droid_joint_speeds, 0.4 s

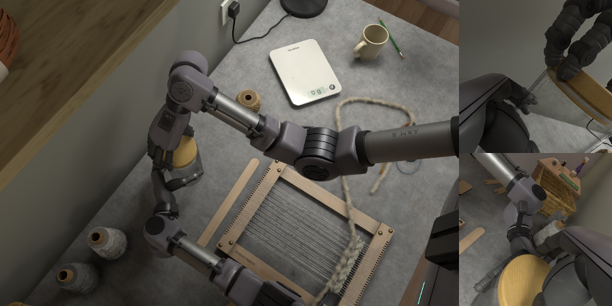R joints 42 -13 72 26 -104 -66, 595 -59 178, 0 0 -100, 12 99 -1, 86, tips 14 -5 125, 25 95 125, 5 97 125, -15 90 122, -37 89 109. L joints 31 -9 50 74 -55 -12, 600 -65 83, -17 -95 -26, -98 17 -1, 94, tips 16 11 123, 25 -101 126, 5 -94 126, -15 -93 122, -38 -94 107. Torso joints 541. Base. Camera 328 185 1009, 17 -33 -93, -89 -45 0

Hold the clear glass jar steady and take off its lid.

[0.01, 0.00, 0.02, 0.00, -0.03, 0.02, 0.26, 0.000, 0.000, 0.000, 0.000, 0.000, 0.000, 0.000, 0.000, 0.000, 0.000, 0.000, 0.000, 0.000, 0.000, 0.000, 0.00, 0.00, 0.00, 0.00, 0.00, 0.00, 0.18, 0.000, 0.000, 0.000, 0.000, 0.000, 0.000, 0.000, -0.003, 0.001, 0.000, 0.000, 0.000, 0.000, 0.000, 0.000, 0.000, 0.000, 0.000, 0.000]
